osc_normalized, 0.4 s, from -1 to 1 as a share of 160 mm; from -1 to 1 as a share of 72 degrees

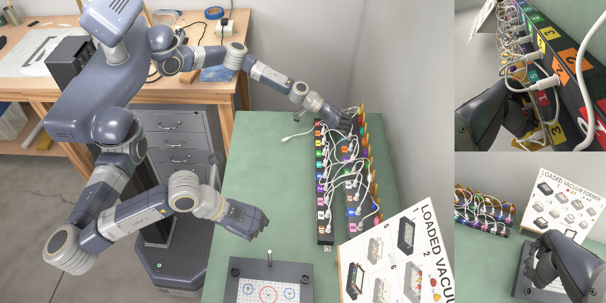R 443 -351 258, 5 26 -97, 98 -17 0, 0, tips 18 36 106, 18 57 108, 6 44 75, -10 40 66, -22 39 60. L 755 200 77, 89 18 -43, -22 98 -3, 6, tips 17 -31 105, 18 -61 107, 7 -43 69, -10 -40 63, -21 -40 57. Base. Camera 536 -780 1032, -19 64 -74, 98 16 -11

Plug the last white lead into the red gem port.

[-0.001, 0.002, 0.001, 0.000, 0.000, 0.000, 1.00, 0.000, 0.000, 0.000, 0.000, 0.000, 0.000, 0.000, 0.000, 0.000, 0.000, 0.000, 0.000, 0.000, 0.000, 0.000, -0.089, -0.018, 0.056, 0.000, 0.000, 0.000, 0.52, 0.001, 0.026, -0.001, 0.000, -0.036, -0.006, -0.006, -0.006, 0.028, 0.000, 0.001, 0.016, 0.003, -0.002, 0.011, 0.000, 0.000, 0.000]
